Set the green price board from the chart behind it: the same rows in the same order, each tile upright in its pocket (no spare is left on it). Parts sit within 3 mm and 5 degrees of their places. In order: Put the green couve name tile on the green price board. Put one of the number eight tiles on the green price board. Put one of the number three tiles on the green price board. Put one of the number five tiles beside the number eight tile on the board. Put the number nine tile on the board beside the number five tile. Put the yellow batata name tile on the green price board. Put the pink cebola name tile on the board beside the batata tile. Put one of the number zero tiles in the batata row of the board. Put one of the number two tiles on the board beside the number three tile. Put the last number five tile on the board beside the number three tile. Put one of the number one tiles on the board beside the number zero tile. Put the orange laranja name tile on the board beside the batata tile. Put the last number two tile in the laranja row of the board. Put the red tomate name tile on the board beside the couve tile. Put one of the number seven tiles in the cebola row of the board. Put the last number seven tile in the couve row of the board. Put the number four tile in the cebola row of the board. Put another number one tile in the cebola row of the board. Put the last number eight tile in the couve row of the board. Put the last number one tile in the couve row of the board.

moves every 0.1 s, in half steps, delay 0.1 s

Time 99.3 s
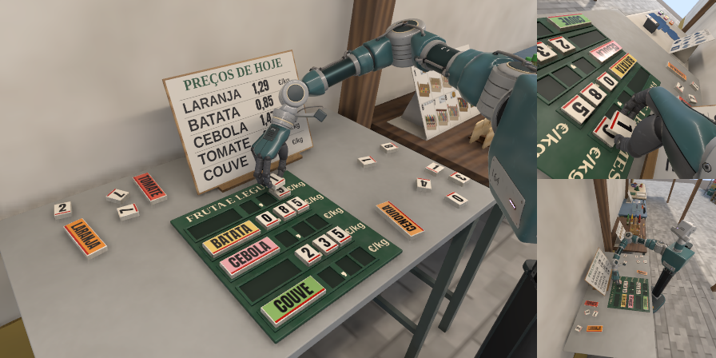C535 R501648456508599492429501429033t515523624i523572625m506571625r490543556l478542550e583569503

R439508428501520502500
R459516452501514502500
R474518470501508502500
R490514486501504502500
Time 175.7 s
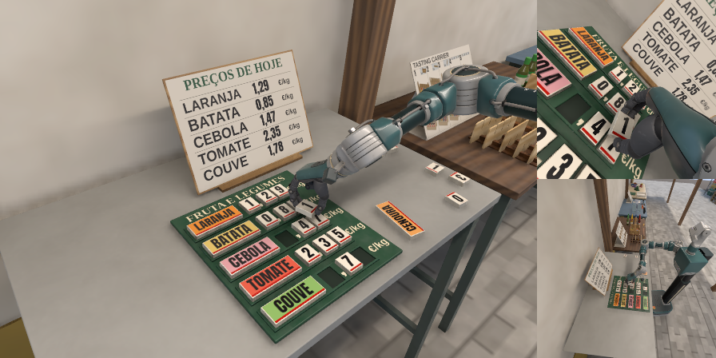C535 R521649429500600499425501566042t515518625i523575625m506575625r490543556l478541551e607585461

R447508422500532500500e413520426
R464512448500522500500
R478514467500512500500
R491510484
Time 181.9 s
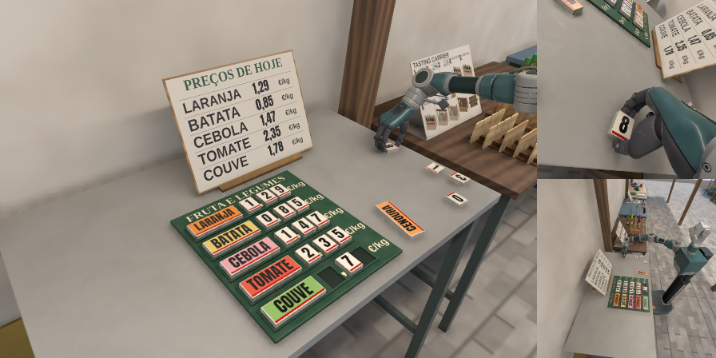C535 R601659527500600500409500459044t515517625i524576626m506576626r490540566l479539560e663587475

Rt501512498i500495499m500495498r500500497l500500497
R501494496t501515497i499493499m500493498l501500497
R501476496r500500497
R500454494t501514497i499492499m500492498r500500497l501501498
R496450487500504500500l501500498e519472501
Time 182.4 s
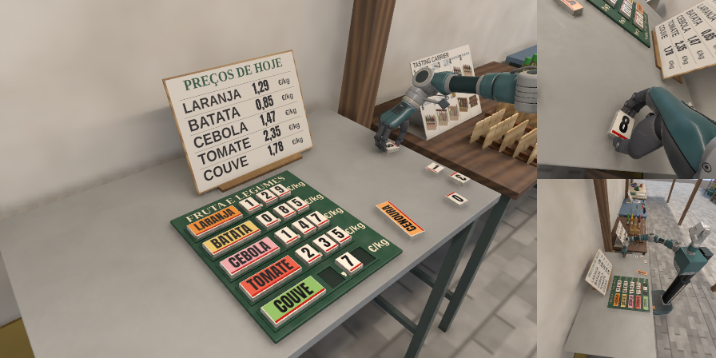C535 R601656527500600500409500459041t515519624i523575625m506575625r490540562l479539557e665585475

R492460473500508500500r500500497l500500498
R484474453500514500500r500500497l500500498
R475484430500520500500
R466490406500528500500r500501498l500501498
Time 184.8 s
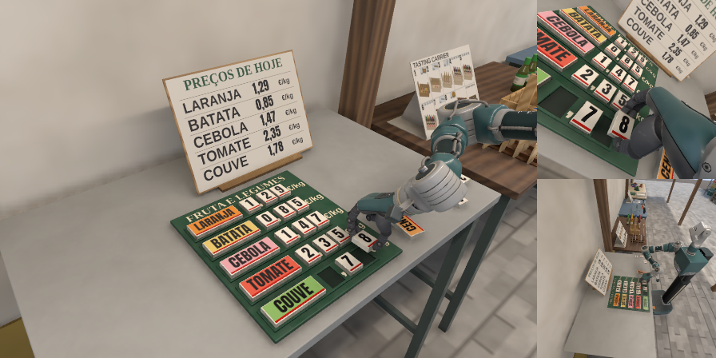C535 R555650406500600499436500577041t515519624i524575625m507575625r490542556l478542551e612605458

R497508488500502500500
hold
hold
hold
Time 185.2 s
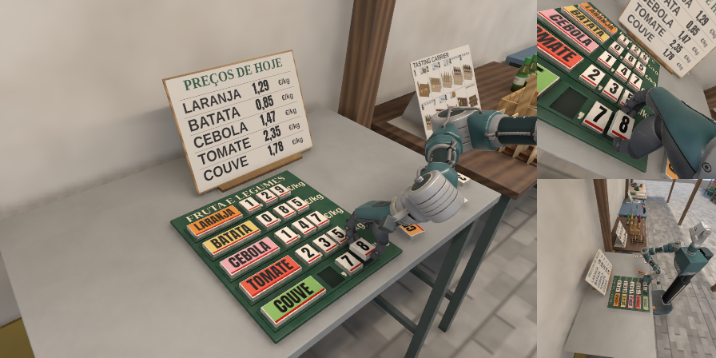C535 R554651404500600500438500578041t515519624i524575625m507575625r490542556l478542551e611606456

R501502496
R501508496
R501514496
R501516498t500511498i500494499m500495499r500501500
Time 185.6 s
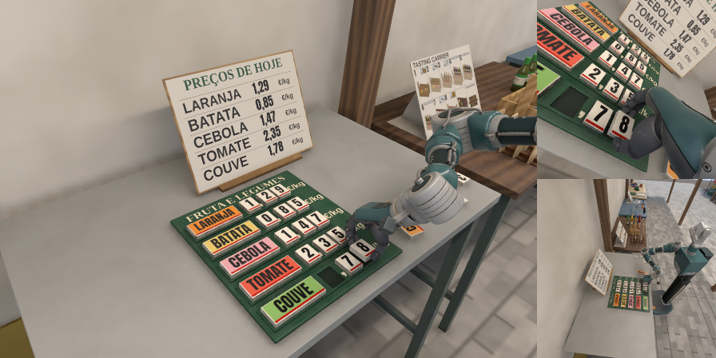C535 R554653404500600500438500578041t515519624i524575625m507575625r490542556l478542551e611607456

R499512498t500504500i500498500m500498500
R499508498t500499500i500501500m500501500r500499500
Rt500499500i500502500m500501500r500499500
Rt500499500i500502500m500502500
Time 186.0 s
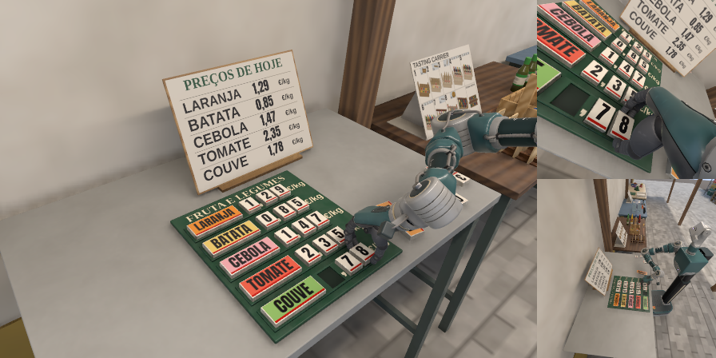C535 R554655404500600500438500578045t515517624i524576625m507576625r490542556l478542551e612608456

Rt500498500i500503500m500502500
Rt500496500i500504500m500504500
Rr500500501l500500501
Rr500500503l501498503
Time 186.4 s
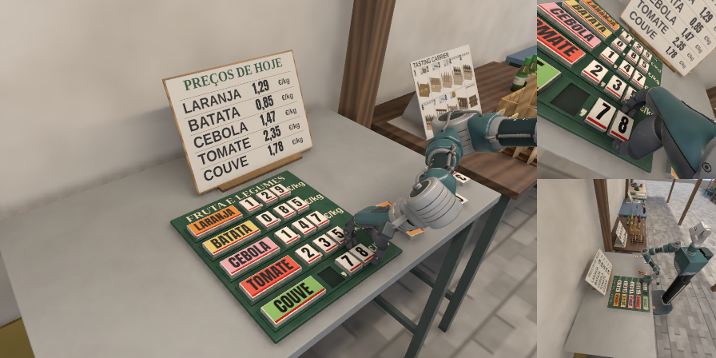C535 R554655404500600499438500578051t515514624i524580625m507580625r490542556l478542551e612608456

R499498498r500499503l501497504
R499484498r500499507l500499503
R501472498500502500500r500499505l500499502e493484504
R506468505500506500500r500500504l500500502e493470511
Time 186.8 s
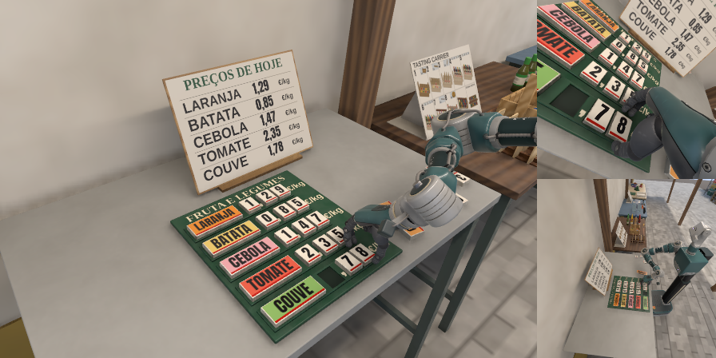C535 R554652404500600499438500578053t515513624i524580625m507581625r490540563l478540555e611606456

R513476517502510499500i500501500m500501500r500500502e497460520
R526484538502516499500r500500502l500500502e514450533
R539490559500526500500e529440541
R554494582500536500500l500500502e545422551
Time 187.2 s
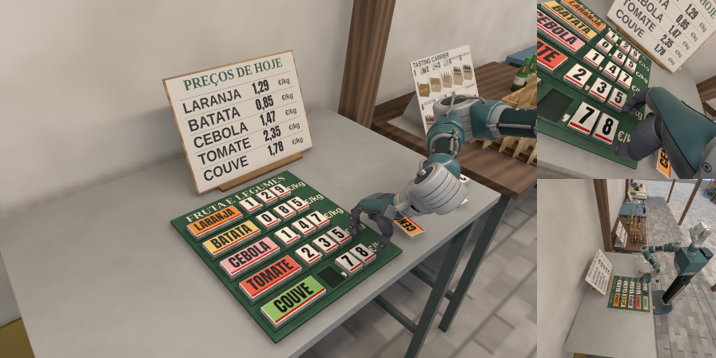C535 R559648412500600500448500585054t515513624i524581625m507581625r490540565l478540557e613596462

R565498598500542500500r500500501e557410552
R571498606500546500500e571412548
R574498607500550500500l501500501e590442544
R578498606499550498500e606476535
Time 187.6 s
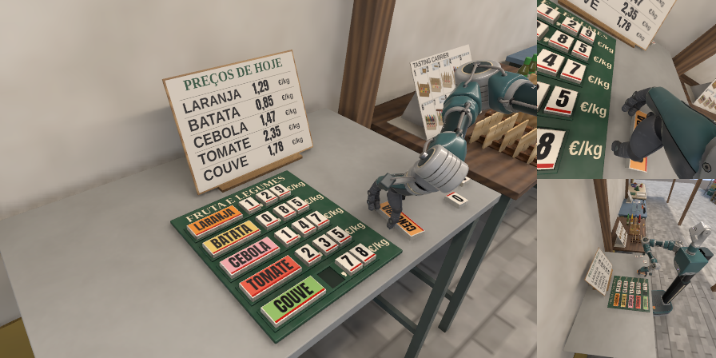C535 R573648434499600500478500597054t515513624i524581625m507581625r490540566l478540559e628580472

R579500606499550498500e612488527
R581498605502548499500e614488518
R581498603502548499500e614486512
R583498603499550498500e614488504
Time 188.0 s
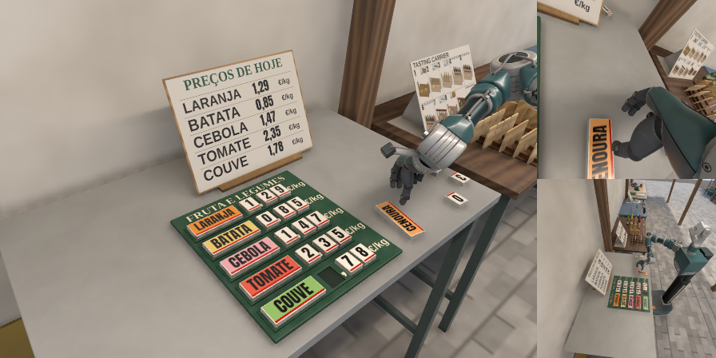C535 R590648456499600500512500599054t515513624i524581625m507581625r490540566l479540559e651578476

R585500602499550498500e607492495
R588500599502550499500e599490489
R589500597502548499500e589490484
R589500595502548499500e582490482
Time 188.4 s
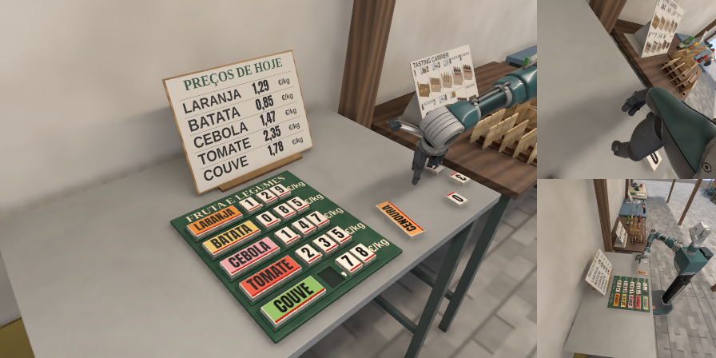C535 R608648477500600500546501589054t515513624i524581625m507581625r490540566l479540559e672576475

R586502591500546500500e573492480
R575506576500540500500
R559512560502532499500
R541518540502522499500
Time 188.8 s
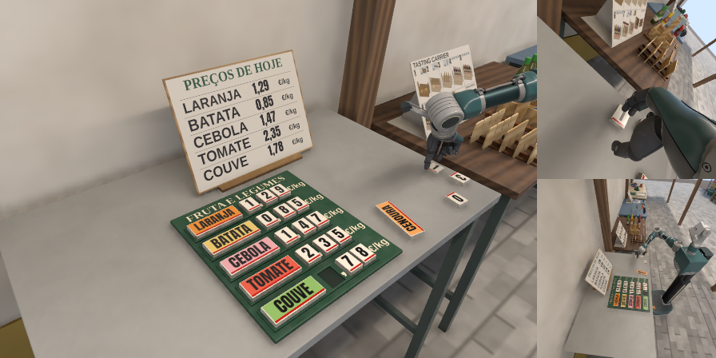C535 R624650493500600499570501572054t515513624i524581625m507581625r490540566l479540559e684575471

R526520524502514499500
R511512509
R504504501
hold
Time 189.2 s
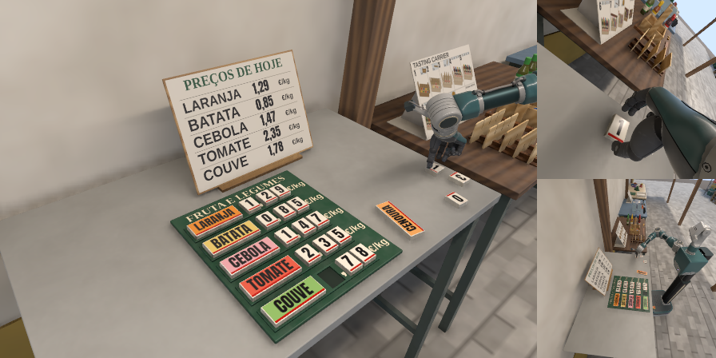C535 R627653497500600500574500567054t515513624i524581625m507581625r490540566l479540559e685576471

hold
R501500496
R502502493
R504508493500502500500
R503514495
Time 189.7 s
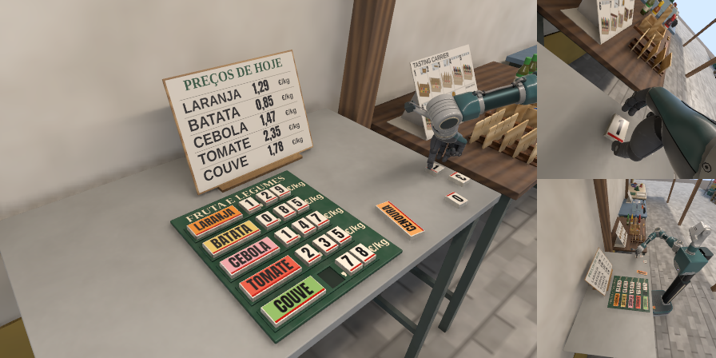C535 R628654496500600500574500567054t515513624i524581625m507581625r490540566l479540559e685576470

R501520496
R501522496t500503500i500497500m500497500
R501518496t500505500i500495500m500495500
R499512498t500505500
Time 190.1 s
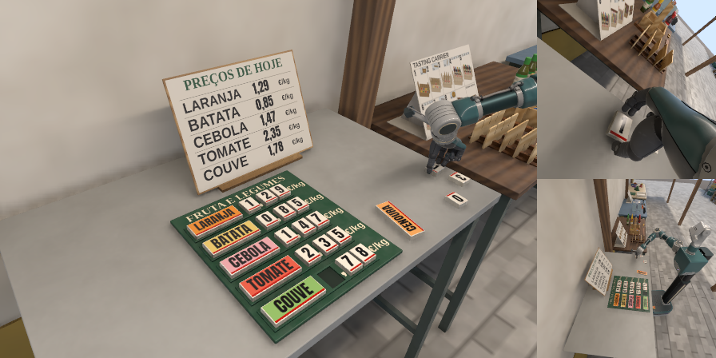C535 R628658496500600500575500567050t515515624i524579625m507579625r490540566l479540559e684577471

R499506498t500504500i500495500m500495500
Rt500504500i500496500m500496500
Rt500501500i500499500m500499500
Rt500507499i499498499m499498499r500500498l500500499
R499496496t501513498i499495499m499495498r500500497l500500497
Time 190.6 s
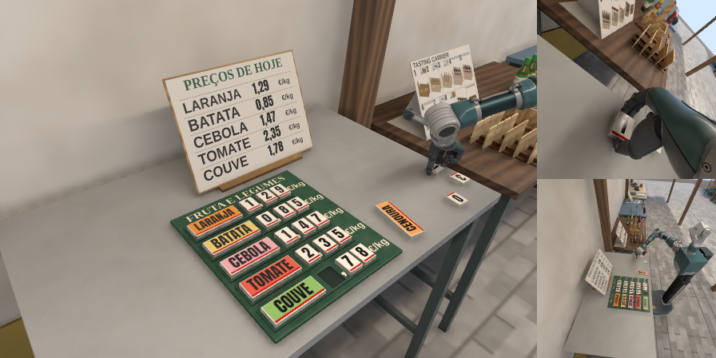C535 R628659496500600500575500567044t515517624i524576626m507576626r490540566l479540559e684578471

R501476496t501514497i499494499m499494498
R499456496t501514497i500492499m500493498r500500497
R495452489500496500500t501514498r500500497l501501498
R483460478500492500500l501501498
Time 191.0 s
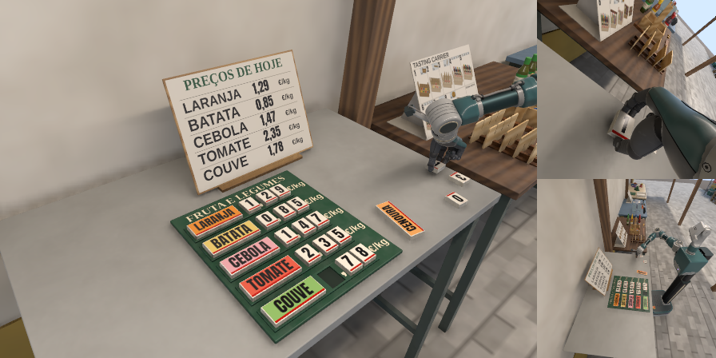C535 R628653496500600500574500567041t515519624i524575625m506575625r490540563l479540556e686576470

R467474458500484500500i499492499m500493499r500500497l500501498e485488506
R448484438500476500500e466492512
R429492417500468500500r500500497l500500498
R417496402500462500500
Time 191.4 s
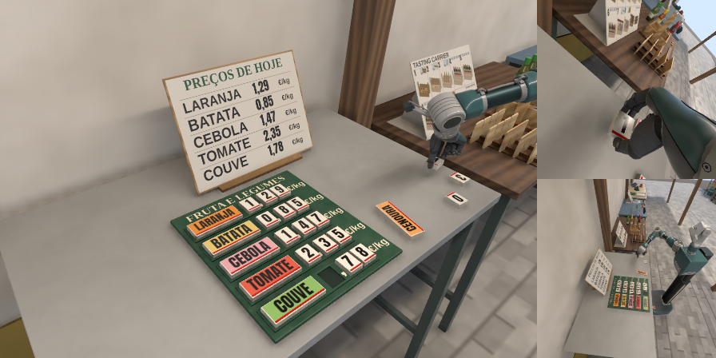C535 R620649487500600500565500576041t515519624i524575625m506575625r491540560l479541554e679575473

R409498391500458500500
R406500388500456500500t500514497i499493499r499501498l500501498e399514518
R406500386500456500500e384512511
R406498386500456500500e378514503
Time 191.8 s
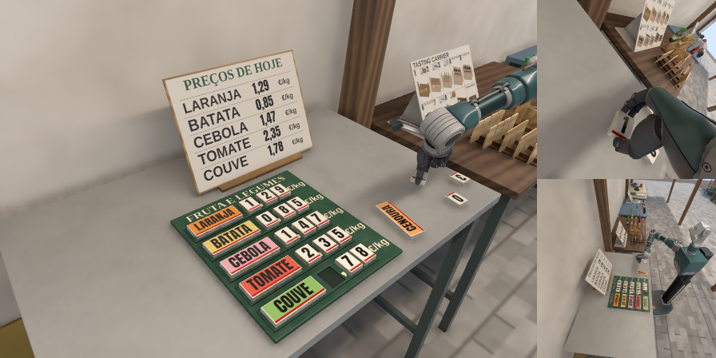C535 R601648465500600500539500592041t515519624i524575625m506575625r490541557l479541552e658578476

R406500386500456500500r500502499e372518492
R406500388500456500500e369514481
R406500388500454500500e364492470
R406498388500454500500e367482460
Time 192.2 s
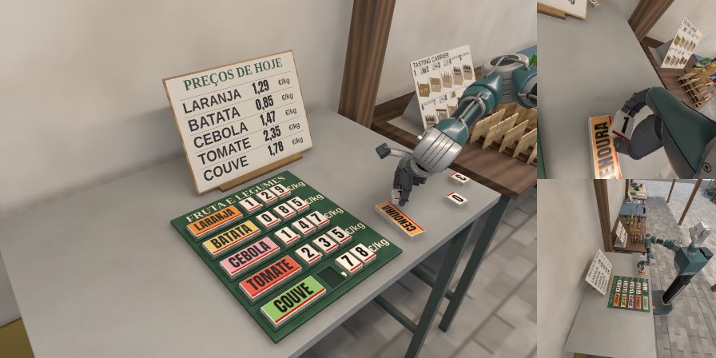C535 R581648442500600500508500600041t515519624i524575625m506575625r490542556l478542551e630580473

R406498388500456500500e377492451
R408498388498456501500e389502441
R406498388498456501500e398500437
R406498388500456500500e405498432
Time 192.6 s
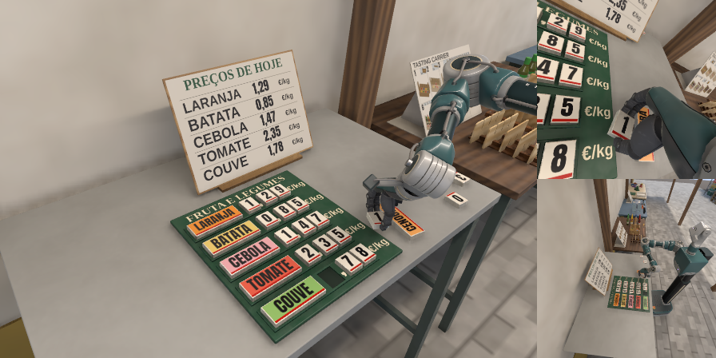C535 R562648420500600500477500597041t515519624i524575625m506575625r490543556l478542551e605579461

R409500389500456500500e414500428
R412502395499458502500e427498430
R423504410499464502500
R438506426501470502500e464522455
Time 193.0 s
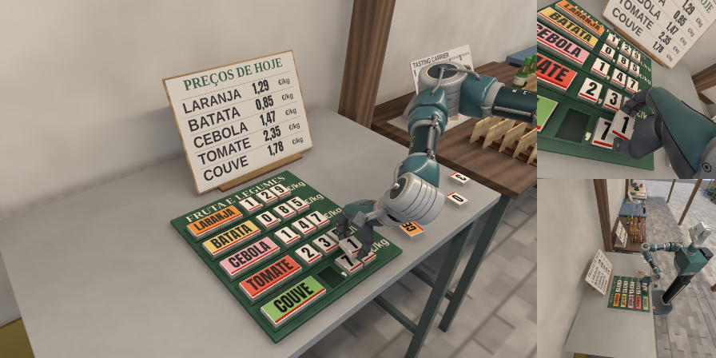C535 R543649398500600500449500586041t515519624i524575625m506575625r490543556l478542551e589578446

R458510450500480500500e483542472
R474512470499488502500e495544483
R490510488499494502500e503528497
R499504496
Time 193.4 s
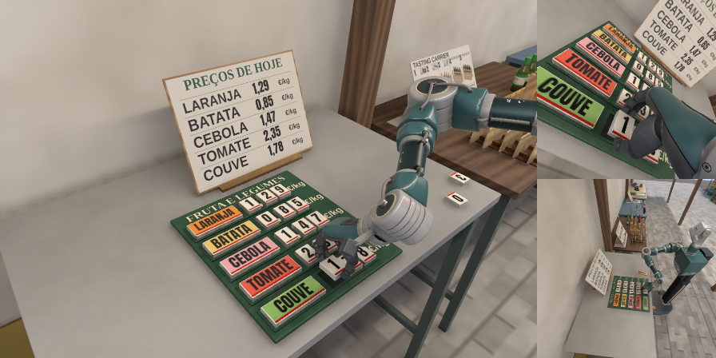C535 R535651388500600500438500578041t515519624i524575625m506575625r490543556l478542551e586586441

hold
hold
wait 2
R501500502
hold
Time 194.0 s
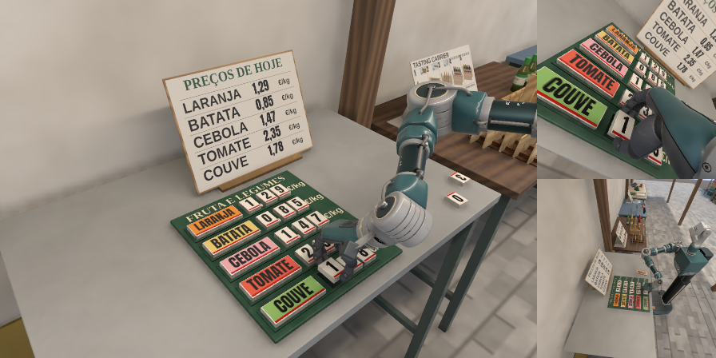C535 R535651388500600500437500578041t515519624i524575625m506575625r490543556l478542551e587586442

hold
hold
R501504498e502510499
R501508496500502500500e504522499
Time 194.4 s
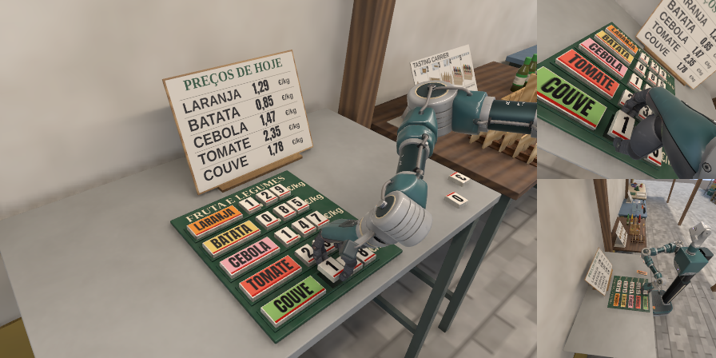C535 R535652389500600500437500578041t515519624i524575625m506575625r490543556l478542551e587587442

R501514498e506528498
R501514498t501510498i500495499m500494498e505526496
R501512498t500504500i500498500m500498500e506520498
R501508498t500499500i500501500m500501500
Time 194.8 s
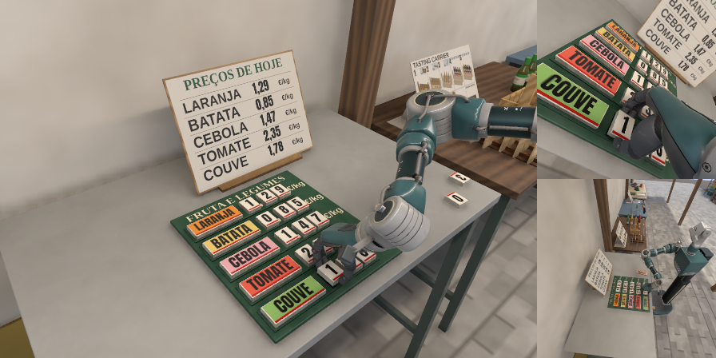C535 R535654389500600500438500578042t515518624i524575625m506575625r490543556l478542551e588592442

Rt500499500i500502500m500502500
R500502500t500499500i500502500m500502500
Rt500498500i500503500m500503500
R501500498t500496500i500504500m500504500
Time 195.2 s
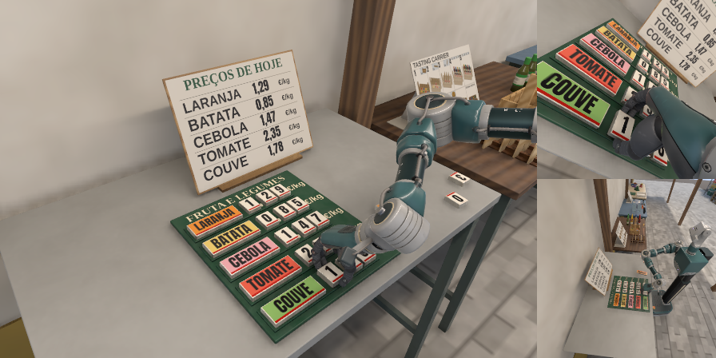C535 R535655389500600500438500578046t515516624i524577625m507578625r490543556l478542551e588592442

hold
Rr500499501l500499501
Rr500497503
Rr500498506l500498505
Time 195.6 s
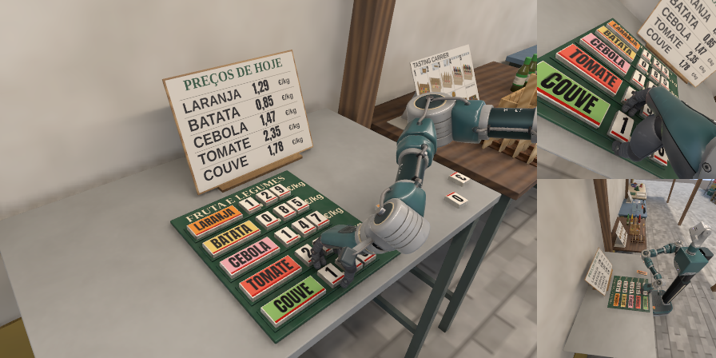C535 R535655389500600500438500578053t515513624i524581625m507581625r490541557l478541552e588592441

Rr500499504l500499504
Rr500500503l501498504
Rr500500502l501499504
Rr500500502
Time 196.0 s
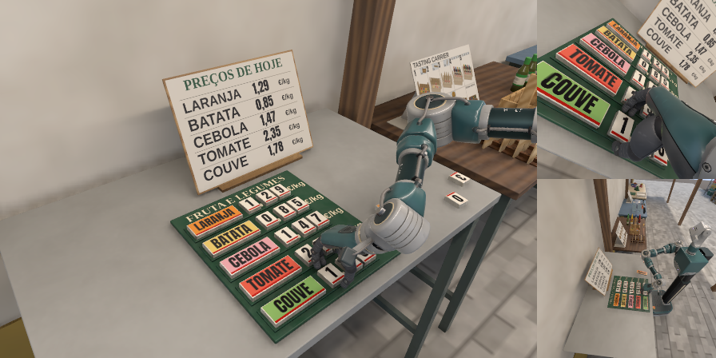C535 R535655389500600500438500578053t515513624i524581625m507581625r490540562l479539557e588592441

R501476496r500500502
R501436496r500500502l500500501
R503410503r500500502l500500501e498452515
R506408513r500500502e502440520
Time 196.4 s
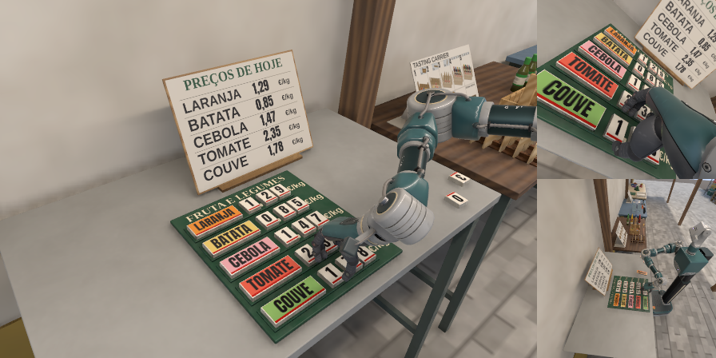C535 R535644389500600500438500578053t515513624i524581625m507581625r490540564l479539559e587587443

R507418531t500495500i500506500m500505500e514438531
R509428552t500489500i500511500m500511500e530448543
R514440575t500484500i500515500m500516500e548454557
R519452592t501486500i500512500m500514500
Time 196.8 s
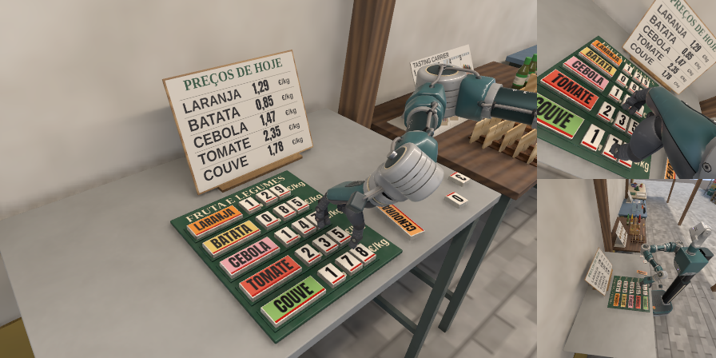C535 R536629399500600500438500578073t514503624i524591626m507591626r490540566l479539559e593576451

R520464596i500508500
R517474585i500504500
R513482563t500499500
R508492539502500499500
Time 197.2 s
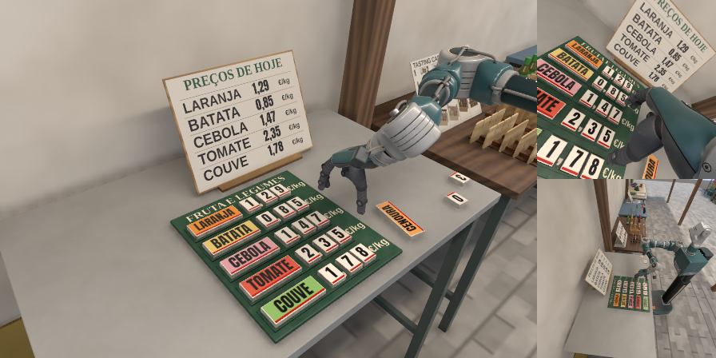C535 R540623417500600499438501578090t515494624i524599625m507599626r490540566l479539559e607572463

R504498520
hold
hold
hold
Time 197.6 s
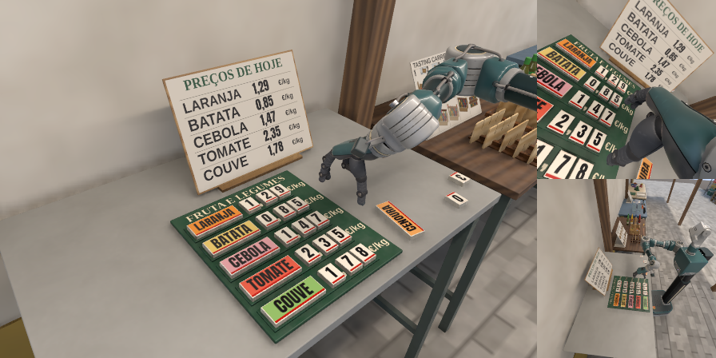C535 R541623420500600500438500578090t515494624i524599625m507599626r490540566l479539559e609572464

hold
hold
hold
hold
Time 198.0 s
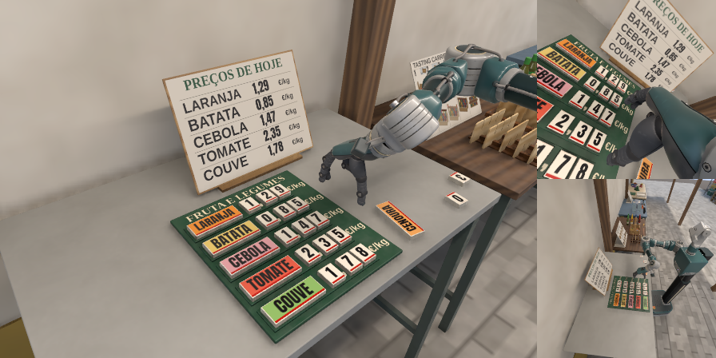C535 R541623420500600500438500578090t515494624i524599626m507599626r490540566l479539559e609572464

hold
hold
